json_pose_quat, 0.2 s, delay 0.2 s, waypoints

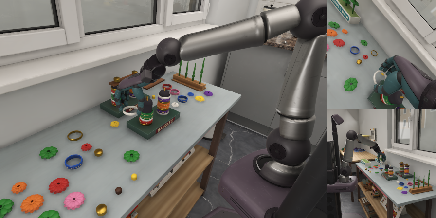R 422 347 159, 1 1 -100, 77 64 1, 48, tips 15 14 124, 21 76 125, 4 78 126, -12 72 122, -27 74 109. Base. Camera -120 596 536, 69 -49 -53, -54 -84 8
{"arm": {"position": [0.422, 0.347, 0.159], "rotation": [0.002, 0.422, 0.906, 0.004], "gripper": 0.048, "thumb": [0.015, 0.014, 0.124], "index": [0.021, 0.076, 0.125], "middle": [0.004, 0.078, 0.126], "ring": [-0.012, 0.072, 0.122], "little": [-0.027, 0.074, 0.109]}, "base": [0.000, 0.000, 0.000]}

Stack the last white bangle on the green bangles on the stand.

{"arm": {"position": [0.476, 0.265, 0.179], "rotation": [0.003, 0.434, 0.901, -0.001], "gripper": 0.034, "thumb": [0.014, 0.018, 0.124], "index": [0.020, 0.074, 0.125], "middle": [0.004, 0.076, 0.125], "ring": [-0.012, 0.071, 0.122]}, "base": [-0.001, 0.001, 0.000]}
